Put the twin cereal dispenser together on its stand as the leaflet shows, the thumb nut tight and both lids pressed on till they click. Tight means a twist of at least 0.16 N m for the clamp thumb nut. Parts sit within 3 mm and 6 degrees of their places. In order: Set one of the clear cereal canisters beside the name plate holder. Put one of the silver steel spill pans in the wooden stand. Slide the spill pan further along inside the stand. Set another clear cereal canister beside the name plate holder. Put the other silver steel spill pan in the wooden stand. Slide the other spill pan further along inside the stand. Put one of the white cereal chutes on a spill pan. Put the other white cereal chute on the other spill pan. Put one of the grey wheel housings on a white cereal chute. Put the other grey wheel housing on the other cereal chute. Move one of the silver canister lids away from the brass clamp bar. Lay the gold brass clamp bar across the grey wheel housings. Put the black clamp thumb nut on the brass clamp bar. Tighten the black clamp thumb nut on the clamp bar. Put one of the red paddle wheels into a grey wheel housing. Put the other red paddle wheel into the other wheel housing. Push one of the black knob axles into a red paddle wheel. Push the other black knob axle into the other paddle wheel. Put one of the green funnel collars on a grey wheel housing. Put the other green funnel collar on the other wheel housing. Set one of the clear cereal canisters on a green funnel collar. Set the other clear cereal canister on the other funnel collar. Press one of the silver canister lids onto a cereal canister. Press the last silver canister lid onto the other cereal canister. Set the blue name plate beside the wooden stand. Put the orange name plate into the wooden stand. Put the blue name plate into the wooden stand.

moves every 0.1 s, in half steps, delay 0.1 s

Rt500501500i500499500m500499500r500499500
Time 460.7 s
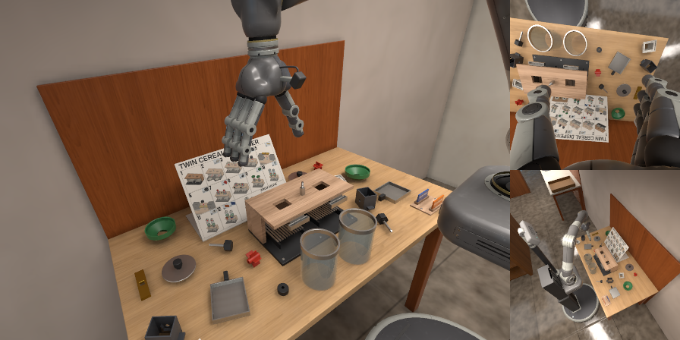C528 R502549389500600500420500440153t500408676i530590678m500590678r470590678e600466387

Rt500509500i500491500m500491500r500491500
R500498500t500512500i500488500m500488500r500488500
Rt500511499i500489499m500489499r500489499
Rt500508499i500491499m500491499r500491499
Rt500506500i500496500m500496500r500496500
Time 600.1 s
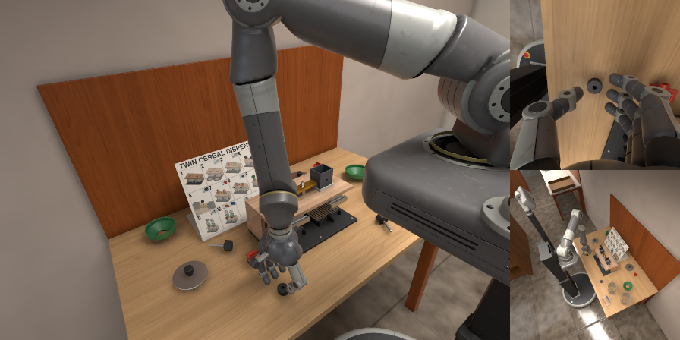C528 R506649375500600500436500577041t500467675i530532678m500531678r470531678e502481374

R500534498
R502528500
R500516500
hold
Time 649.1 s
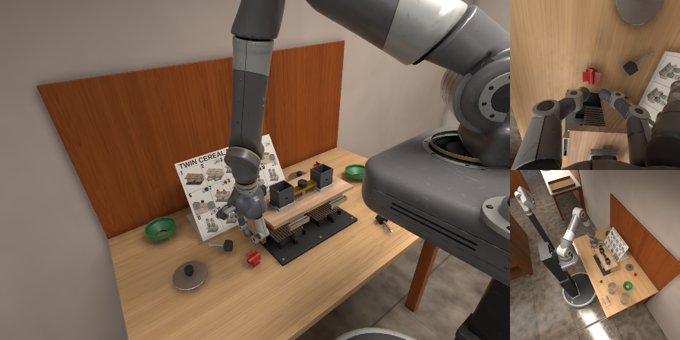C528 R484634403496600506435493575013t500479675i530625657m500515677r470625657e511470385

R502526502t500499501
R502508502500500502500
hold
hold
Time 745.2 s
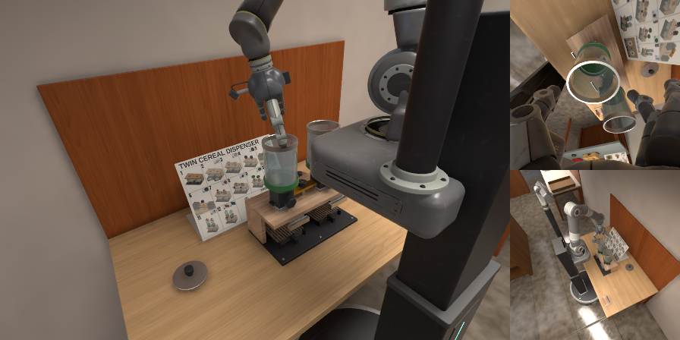C528 R510560433520598504493497600121t500426676i530620660m500570678r470621660e557425392

hold
hold
hold
R481488490500500502500t500507500m500492500
R460478477500500504500t500511500m500488500
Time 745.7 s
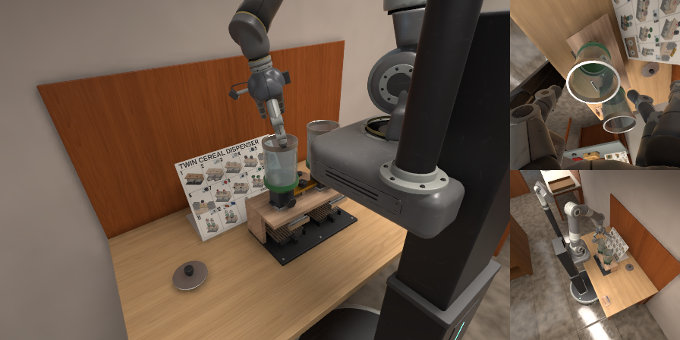C528 R510560433521598504494497600120t500427676i530624657m500570678r470624657e557425393

R430488462500500504500m500488500
R407510450499500506500t500508500m500488500
R397528447499498506500t500505500m500488500
R399538445501498506500t500505500m500488500e423520515
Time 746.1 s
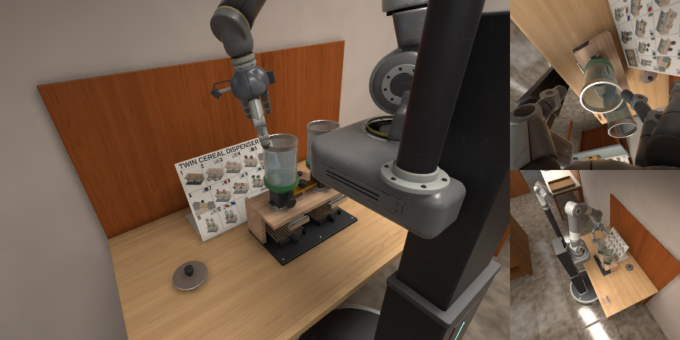C528 R496558425518598504494497600097t500437676i530624657m500557678r470624657e552425393

R403552446501500506500t500507500m500488500
R409564448499500508500t500509500m500488500
R414576455499500508500t500509500m500488500
R420584459499500508500t500509500m500488500
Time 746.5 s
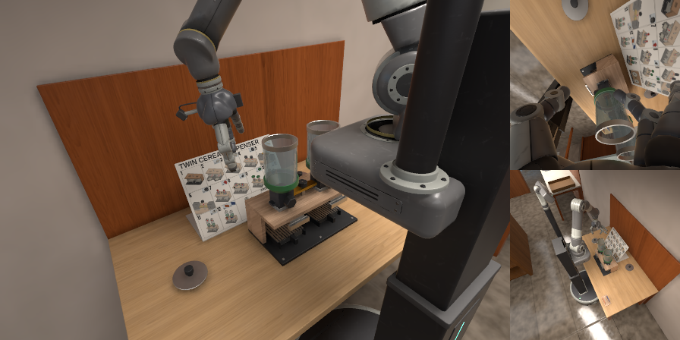C528 R474569413514599504493497600075t500444676i530624657m500542678r470624657e533432397

R426590458499498510500t500511500m500495500
R430594462501498510500t500512500m500495500
R435598464501500508500t500512500
R439600467499500508500t500512500
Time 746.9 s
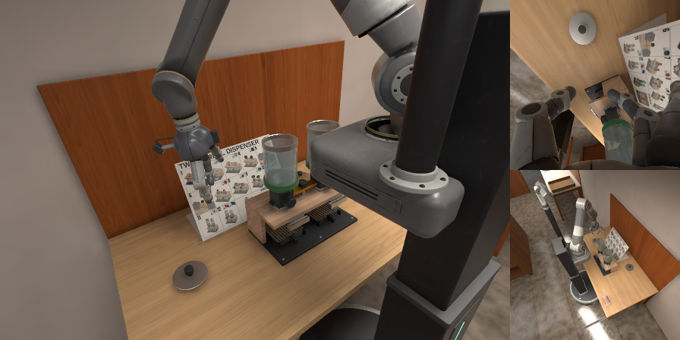C528 R457589404510599504493497600054t500455676i530624657m500533678r470624657e513444398

R441604469499500510500t500505499i500499502m500491498r500499501
R443606471501500510500t500503500i500501500m500499500r500501499
R445606471501500508500t500505499i500499501m500494499r500499500
R450608474501498508500t500503500i500500499m500504501r500501499
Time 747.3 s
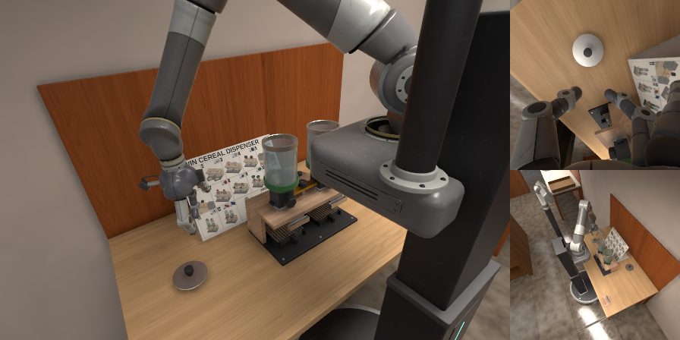C528 R444612397506600504493497600039t500464676i530625657m500527677r470624658e495461396

R462610481501498510500i500501499
R473606486i500505496
R488584495501500506500
R496558500i500502498
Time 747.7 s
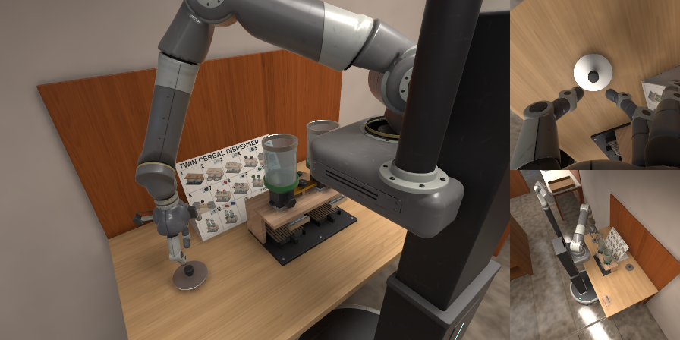C528 R435636392502600504493496600039t500467676i530623659m500530678r470625656e482481392

R500528502
R502508502
hold
hold
